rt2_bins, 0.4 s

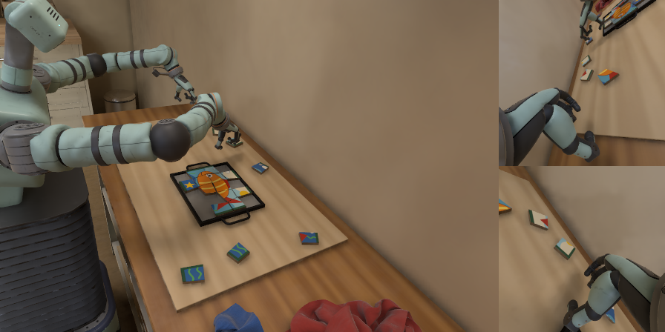R 668 -129 60, -2 1 -100, 97 22 -1, 33, tips 13 8 92, 12 70 92, 5 37 62. L 653 237 76, -1 -1 -100, -62 78 0, 27, tips 13 -12 91, 13 -66 92, 6 -37 62. Base. Camera 194 -1001 627, 46 70 -54, 86 -49 10

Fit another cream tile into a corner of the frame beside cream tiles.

0 173 182 112 125 128 152 150 128 128 128 128 128 128 128 128 128 128 128 128 128 128 128 170 128 128 128 128 128 128 128 128 128 128 128 128
